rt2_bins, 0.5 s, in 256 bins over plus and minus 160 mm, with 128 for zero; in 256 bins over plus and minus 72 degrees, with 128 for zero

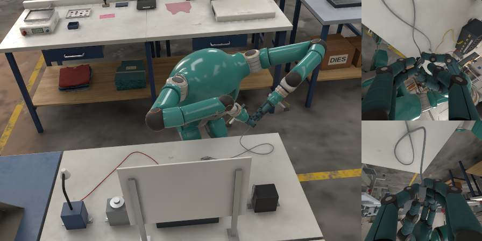R 401 -1 148, 0 65 -76, -100 1 0, 6, tips 0 -11 145, 12 11 146, -12 13 146. L 402 26 172, -13 -69 -71, 59 -63 51, 22, tips 0 20 146, 12 -20 147, -12 -17 146. Base. Camera 1350 -842 1207, -69 34 -64, 48 88 -5

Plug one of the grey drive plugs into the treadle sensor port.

0 128 128 128 128 128 128 255 128 128 128 128 128 128 128 128 128 135 159 151 128 128 128 208 128 128 128 128 128 128 128 127 129 128 128 128
